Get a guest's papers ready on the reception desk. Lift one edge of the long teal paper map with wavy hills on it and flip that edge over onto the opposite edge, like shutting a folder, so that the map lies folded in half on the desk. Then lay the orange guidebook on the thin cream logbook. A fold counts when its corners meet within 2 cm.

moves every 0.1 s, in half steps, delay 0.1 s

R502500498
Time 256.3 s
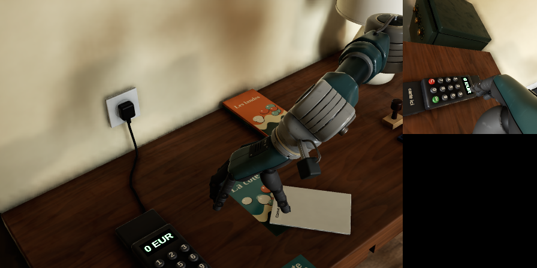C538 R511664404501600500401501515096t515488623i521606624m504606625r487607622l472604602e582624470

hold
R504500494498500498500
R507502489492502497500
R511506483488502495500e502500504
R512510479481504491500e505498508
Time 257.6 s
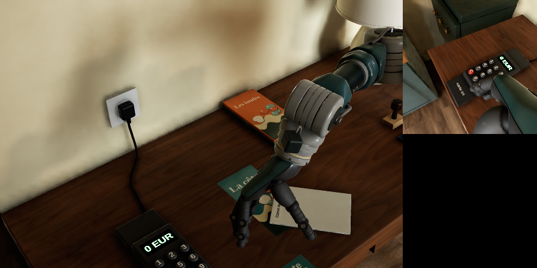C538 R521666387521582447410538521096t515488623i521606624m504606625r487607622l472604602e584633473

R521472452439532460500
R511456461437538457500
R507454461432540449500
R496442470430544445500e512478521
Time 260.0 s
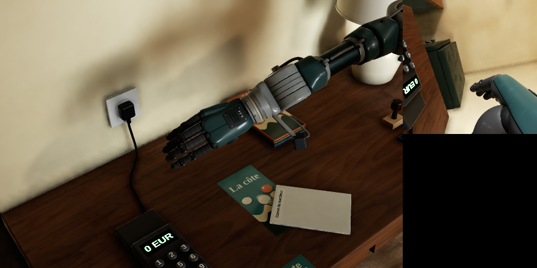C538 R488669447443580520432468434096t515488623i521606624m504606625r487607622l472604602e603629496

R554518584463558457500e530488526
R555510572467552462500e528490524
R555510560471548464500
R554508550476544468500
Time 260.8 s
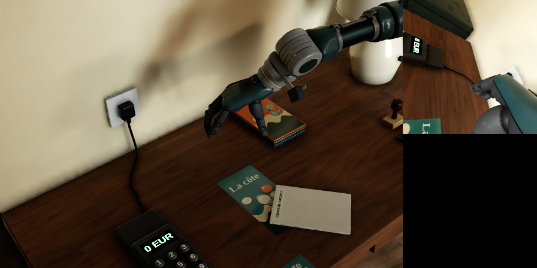C538 R509674469492600505400492496096t515488623i521606624m504606625r487607622l472604602e613626503

R525498512493516488500
R517498507495510492500
hold
R504500500500502498500
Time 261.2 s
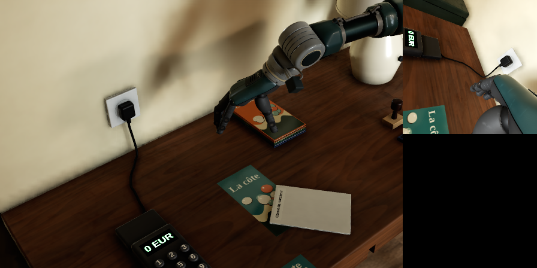C538 R514674472500600500400500507096t515488623i521606624m504606625r487607622l472604602e615625505

hold
R502498498500500500500
R502498496
hold
R502508498e500508498
R502522498e500522500
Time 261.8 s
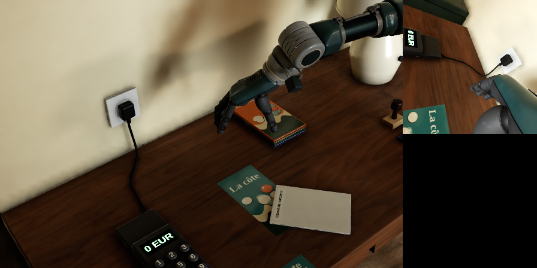C538 R514675472500600500400500507096t515488623i521606624m504606625r487607622l472604602e615626505

R502540498e500538500
R502548498e500542500
R502552498e500548500
R502542498e500546500
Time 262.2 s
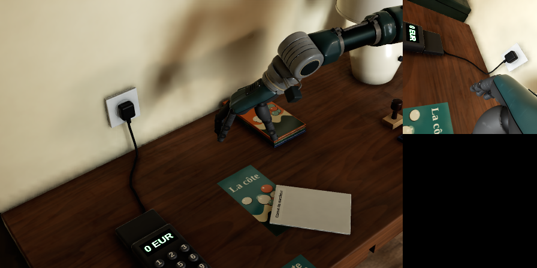C538 R514683472500600500400500507096t515488623i521606624m504606625r487607622l472604602e615634505

R502536496e500544500
R502534496e500540500
R502534498e500536498
R502538498e500540500
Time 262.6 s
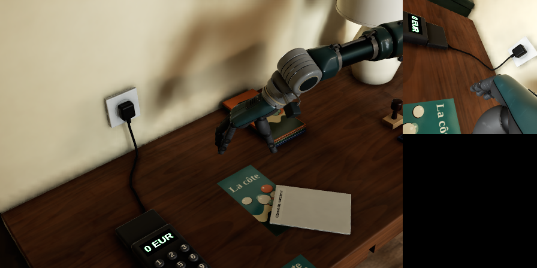C538 R514691472500600500400500507096t515488623i521606624m504606625r487607622l472604602e615642505

R502534498e500542500
R502522498e500532498
Re500516500
hold
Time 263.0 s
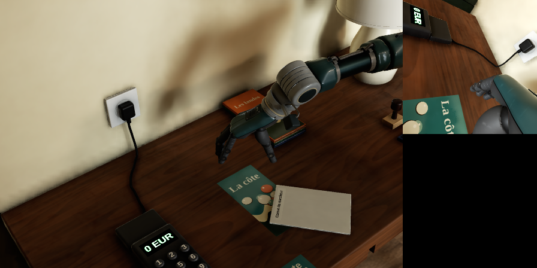C538 R514697472500600500400500507096t515488623i521606624m504606625r487607622l472604602e615647505

hold
hold
hold
R502506496t500502501i500498501m500497500r500497500l500498501
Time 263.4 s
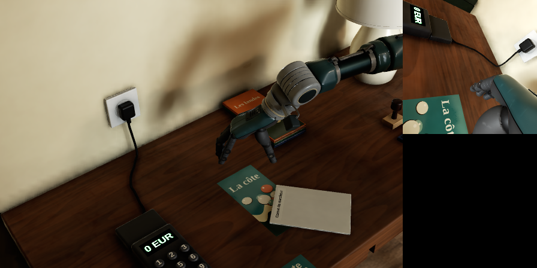C538 R514697472500600500400500507096t515488623i521606624m504606625r487607622l472604602e615648505

R502514494t500508501i500492501m500492500r500492500l500494503
R501522492t500511501i500489501m500488500r500488500l500492504
R499526492t500512500i500487500m500488500r500488500
R499528492t500504500i500499500m500499500r500494500l501496502
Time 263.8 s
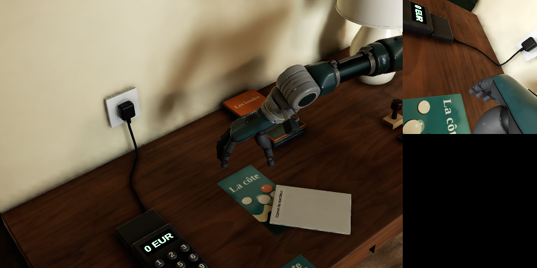C538 R514699471500600500400500507088t515495624i521598626m504599625r488599622l472599605e615649505

R499528492t500512501i500495501m500497500r500494500l501494503
R501530492t500504500i500497500m500498500r500498500
R501530490i500497500m500495500r500497500l500498501
R499526492i500498499m500496500l500499500
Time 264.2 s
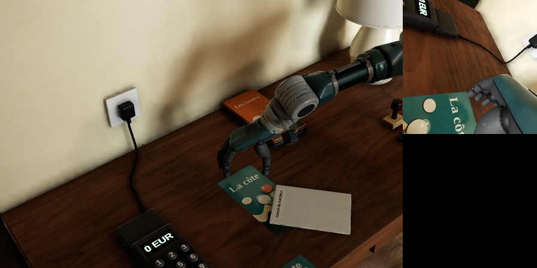C538 R513706470500600500400500507071t515506625i521591626m504593625r488591622l473592608e614651504

R500522494t500510500i500497500m500497500
R500516496t501522499i500490500m500494500
R502512494t500498500i501500500m500499500l500499500
Ri500502500l500501500
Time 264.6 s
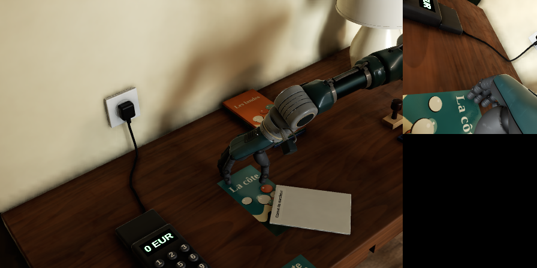C538 R513710469500600500400500507058t515514624i521586626m504589625r488590622l473591608e613653503

Ri500505500l500501500
hold
hold
hold
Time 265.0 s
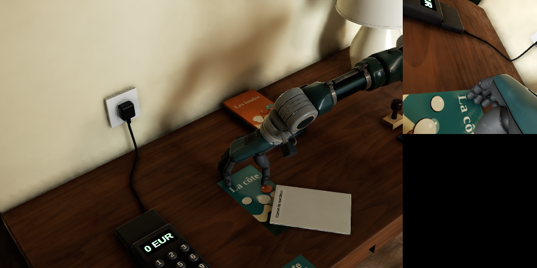C538 R513711469500600500400500507068t515505624i521588626m504589625r488590622l473592608e613653503

hold
hold
hold
R504498496
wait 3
R502500498
R502506498
R502510498
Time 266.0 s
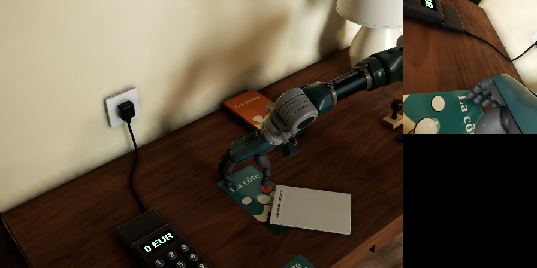C538 R513711469500600500400500507068t515505624i521588626m504589625r488590622l473592608e613653503

R502498498
hold
hold
hold
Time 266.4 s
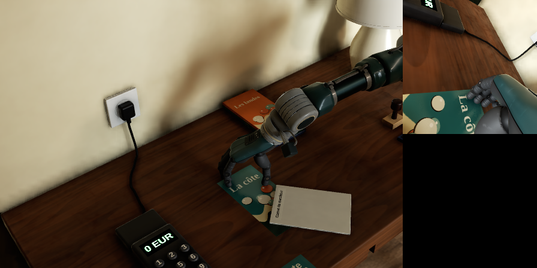C538 R513711469500600500400500507069t515505624i521588626m504589625r488590622l473592608e613654503

hold
hold
R496500504
R489502515
R476502534
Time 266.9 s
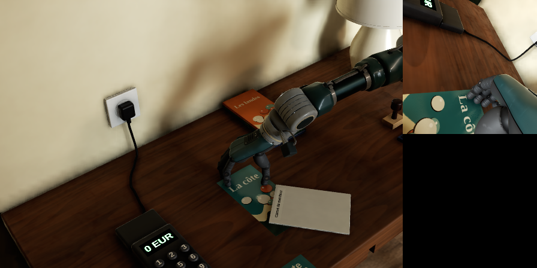C538 R513712469500600500400500507069t515505624i521588626m504588625r488590622l473592608e613654503

R464502551m500501500
R456502561
R456502561
R458502561t499501500
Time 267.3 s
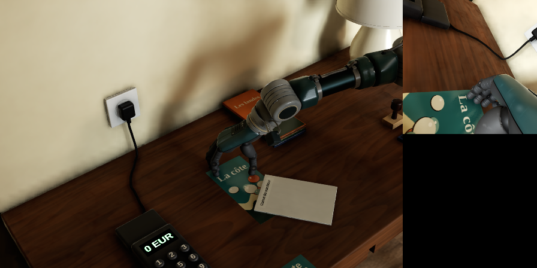C538 R505712480500600500400500507069t516504624i521588626m504588625r488590622l473592608e610654502

R458502559m499502501
R462502553
R467502547
R476504534m500502501
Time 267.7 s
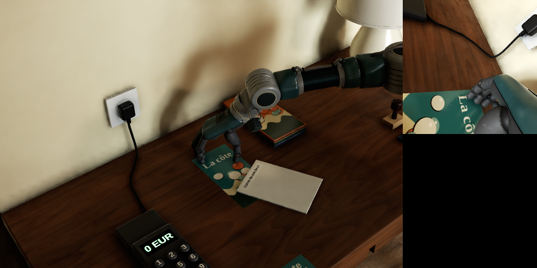C538 R496711491500600500400500507068t515505624i521588626m504588625r488590622l473592608e604656497

R486504523
R495504510502500498500m500503501
hold
hold
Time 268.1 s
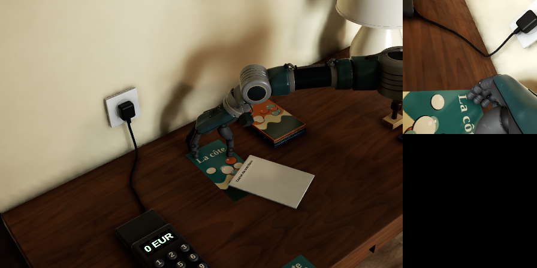C538 R493711496500600500400500507068t515505624i521588626m504588625r488590622l473592608e601657494

R504492498
R506478498
R523464486500498500500e517480519
R548458470500494500500m500499499e541472537
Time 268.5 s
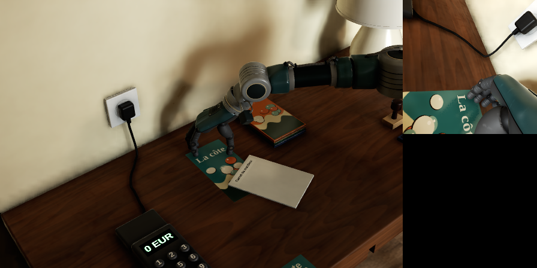C538 R494709496500600500400500507070t515505624i521588626m504591626r488590622l473592608e601656494

R569470461500492500500m500498499
R577484456500492500500
R577494454500492500500
R577498452500490500500
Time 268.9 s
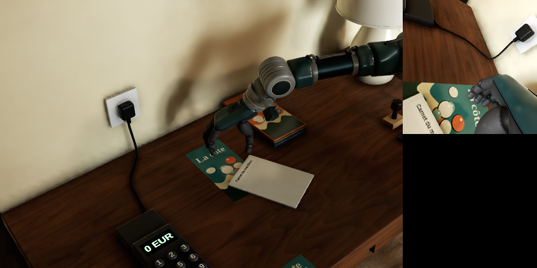C538 R509704488499600501400499501069t515505624i521588626m504589625r488590622l473592608e615652505

R579498452500490498500
R579498452500490498500
R579496452500490498500
R577498454498490498500
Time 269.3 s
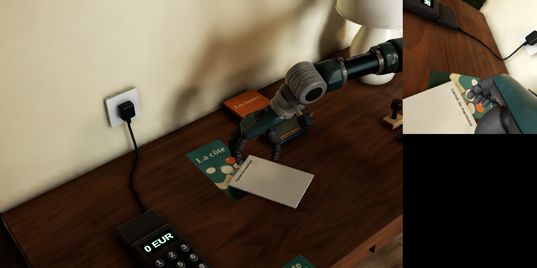C538 R522704479500600501400500495069t515505624i521588626m504589625r488590622l473592608e623652509

R569502459498492500500e545496517
R558512466500494500500e537494513
R536522477500496500500e523504506
R515528489e506510502
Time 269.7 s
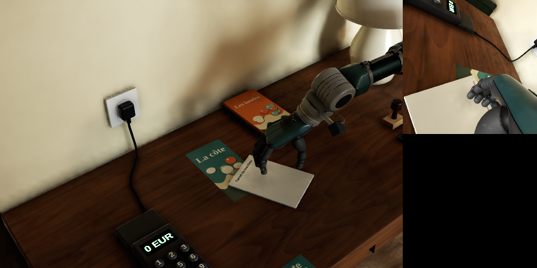C538 R535705472499600501401499490069t515505624i521588626m504589625r488589622l473592608e633651513

R504520496
hold
hold
hold
hold
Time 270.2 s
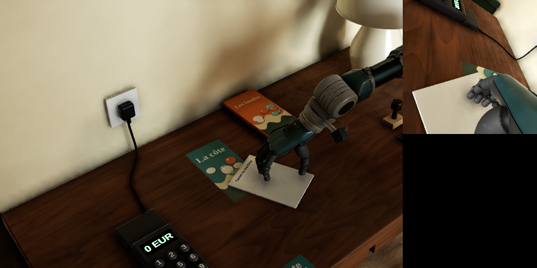C538 R536709471500600500401500489069t515505624i521588626m504589625r488589622l473592608e634652513

R502502498
R502506498
R502510498
R502512498
R502512498
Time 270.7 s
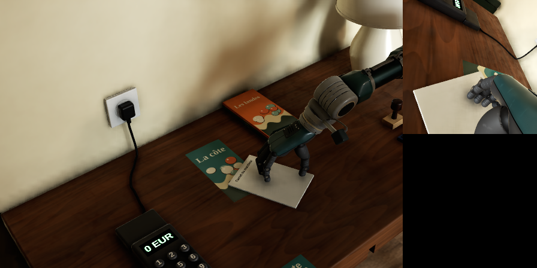C538 R536710472500600500401500489069t515505624i521588626m504589625r488589622l473592608e634653513

R502498498
hold
hold
hold
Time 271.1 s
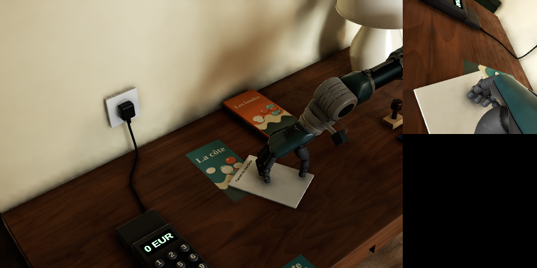C538 R536711472500600500401500489068t515505624i521589626m504589625r488589622l473592608e634653513

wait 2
R504500494500498500500
R509502489
R517502481500494500500
R524502474502490500500
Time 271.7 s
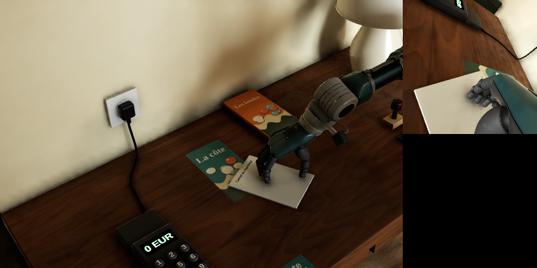C538 R537711470500600500401500488068t514505624i521589626m504589625r488589622l473592608e634653513

R526502472500490500500t501499500
R526502474500490498500
R522502478500492498500
R517502483500494500500
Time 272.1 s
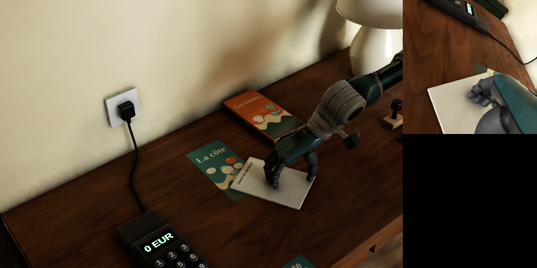C538 R541711466500600500402500481069t515505624i521589626m504589625r488589622l473592608e636653513

R511502487
hold
hold
hold
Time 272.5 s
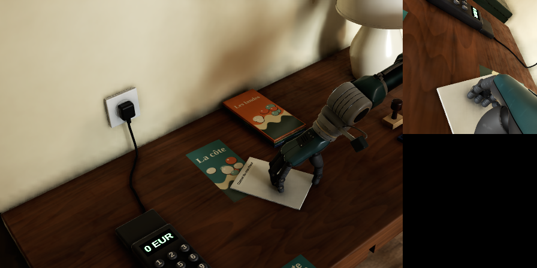C538 R543711464499600500402499480069t515505624i521589626m504589625r488589622l473592608e637653514

R504504496
R504506496i500500499
R511506487500496498500m501499501
R518506479502494498500
R524506472502492498500
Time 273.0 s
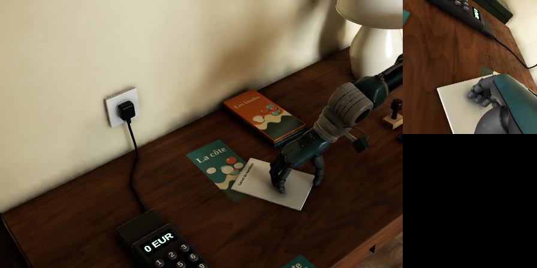C538 R544711463499600500402499478069t515505624i521589625m504589625r488589622l473592608e637653514

R526506472500492498500i500500501
R524506474500492496500
R522506476500494496500
R520508476500494496500
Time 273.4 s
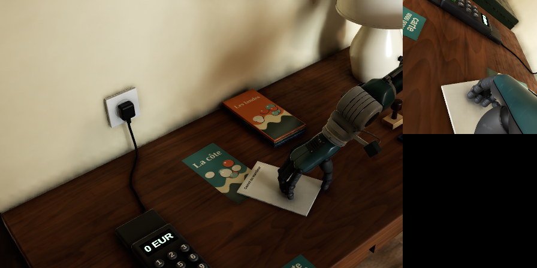C538 R548711458499600500404499473069t515505624i521589626m504589625r488589622l473592608e638653514

R517508481
R513508487500496498500
hold
Rm501498501
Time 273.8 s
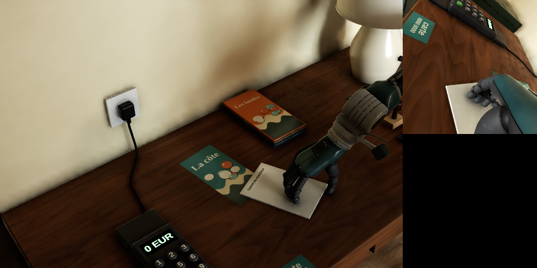C538 R550711456498600500404498471070t515505624i521589626m504589625r488589622l473592608e639654514

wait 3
R510508493500498496500
R515508487500496496500
R528508478502490496500
R538508471502486496500
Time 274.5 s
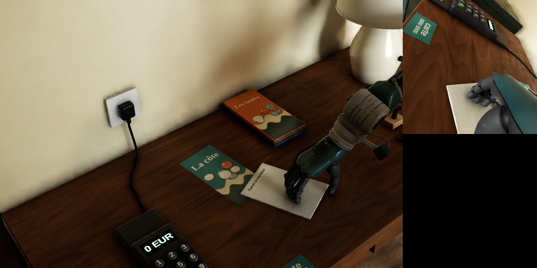C538 R551711455498600500405498470069t515505624i521589626m504589625r488589622l473592608e640654514

R544508467502484496500
R544508467500484496500m501497500
R544508467500484496500
R544508467500484496500
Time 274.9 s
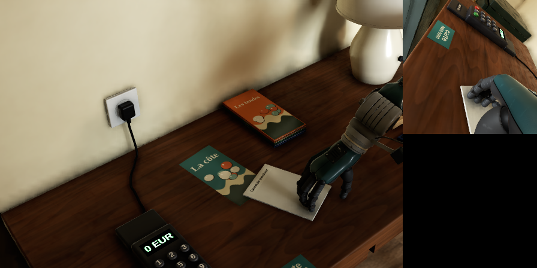C538 R559711449498600500408498460069t515505624i521589626m504589625r488589622l473592608e643654515

R540508469502484496500
R536506473502486496500
R527502480500490496500t501500500m500501500
R521502484500494498500m499502500
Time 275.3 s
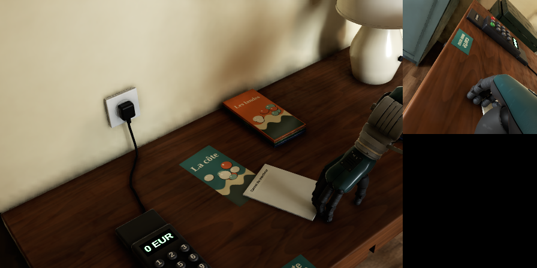C538 R565712444499600501412500452068t514505624i521589626m505587625r488589622l473592608e644654515

R511500489500496500500
hold
Rm500501500
hold
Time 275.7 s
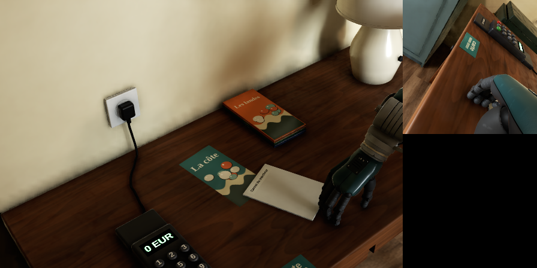C538 R568711442500600500414500449069t515505624i521589626m504588625r488589622l473592608e644654515

hold
R502486498m500501500
R498470502
R480460522502506500500e504484502
R459464545502510500500e502484502
R444476562504514502500e500486502
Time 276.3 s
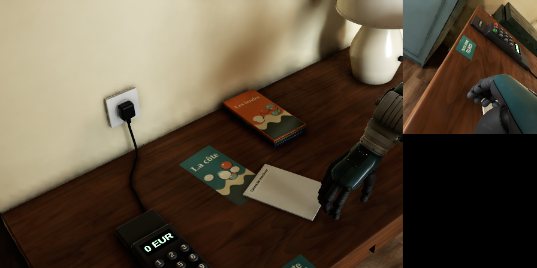C538 R567707444500600501413500450069t515505624i521589626m504589625r488589622l473592608e645652515

R439490571504516502500
R437496573504516502500
R437498573504516502500
R437498573506516504500
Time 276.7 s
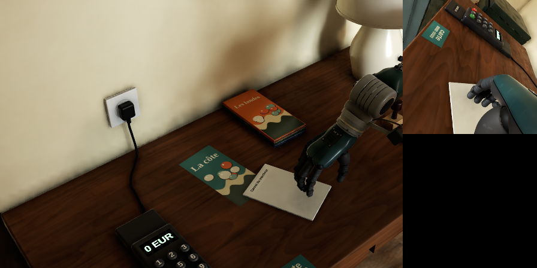C538 R554704458500600503409501459069t515505624i521589626m504589625r488589622l473592608e643651515

R437498573506516504500
R437498573506516504500
R437498573506516502500
R439500571506516502500
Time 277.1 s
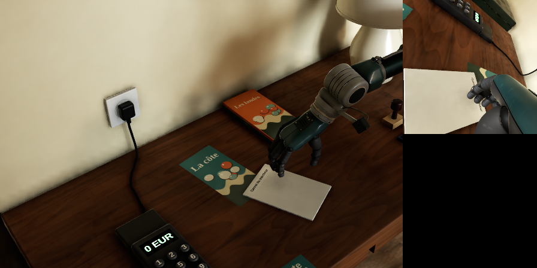C538 R541704473499600506405501470069t515505624i521589626m504589625r488589622l473592608e639651514

R441504569504516504500
R456522551504512504500
R474538530
R491538511e490506497
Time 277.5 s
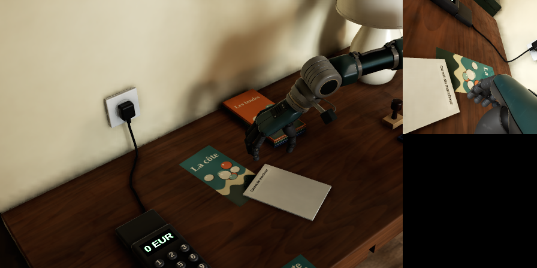C538 R529707488499600510402500480069t515505624i521589626m504589625r488589622l473592608e632653512

R498524502502502502500
R502510498
R504504496500500500500
hold
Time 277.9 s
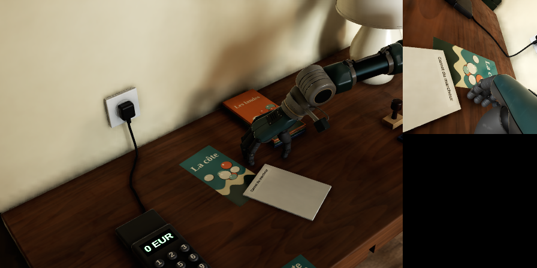C538 R528711489498599510402500481069t515505624i521589626m504589625r488589622l473592608e632653512

hold
R507502491
R513500483
R520500472
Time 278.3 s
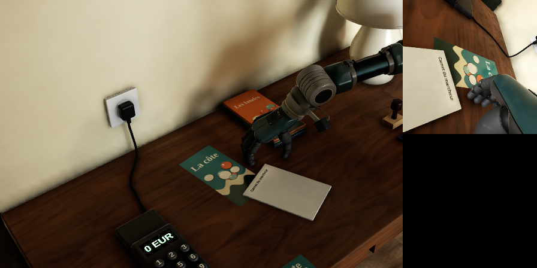C538 R528711488498599510402500481070t515505624i520590626m504589625r488589622l473592608e632653512

R525500464
R529500460i501498499
R531500460
R531500460
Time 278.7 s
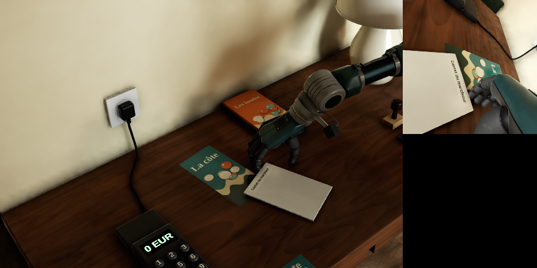C538 R533711482498599510402500481069t515505624i521589625m504589625r488589622l473592608e635653513

R529500460
R529500460i500500501
R529500462
R528500466
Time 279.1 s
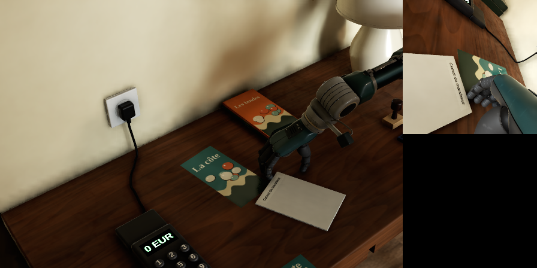C538 R538712475498599510402500481069t515505624i521588625m504589625r488589622l473592608e636653513

R522500468
R516500475
R513500483
R507500491
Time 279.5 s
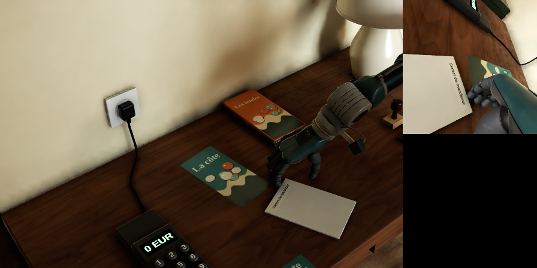C538 R543711469498599510402500481069t515505624i521589625m504589625r488589622l473592608e637653514

hold
hold
R500488498
R496478498
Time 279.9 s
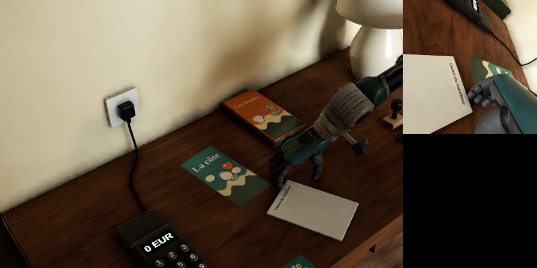C538 R543711469498599510402500481069t515505624i521589625m504589625r488589622l473592608e637653514

R478470496500488500500
R459474489498474498500e467486492
R447482484498466498500
R445490482498466498500i500501500
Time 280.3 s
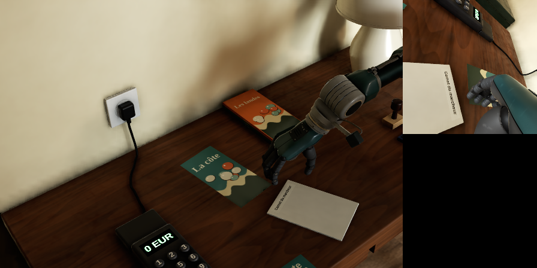C538 R538707468498600509405501470069t515505624i521588626m504589625r488589622l473592608e634652513

R446496480496464498500
R446496480496464498500
R446496480496464500500
R448498480498466500500
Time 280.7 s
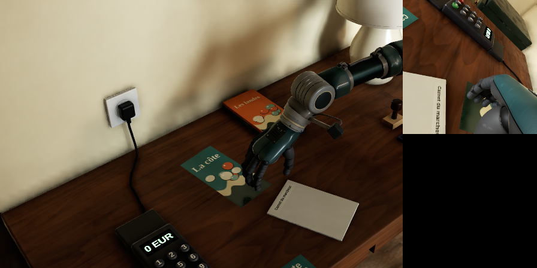C538 R526706464498600506415501447069t515505624i521589626m504589625r488589622l473592608e623652509

R456506481498470500500
R467516484498478500500
R483522491498488500500
R496520496
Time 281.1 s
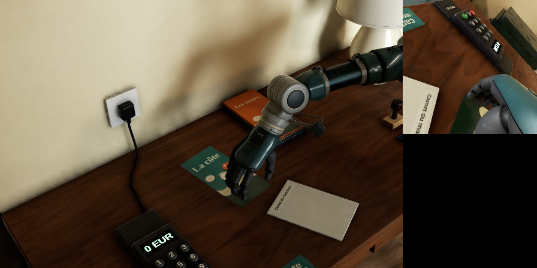C538 R517708461497600503427500432069t515505624i521589626m504589625r488589622l473592608e612655503

R502512500
R502504498
hold
hold
hold
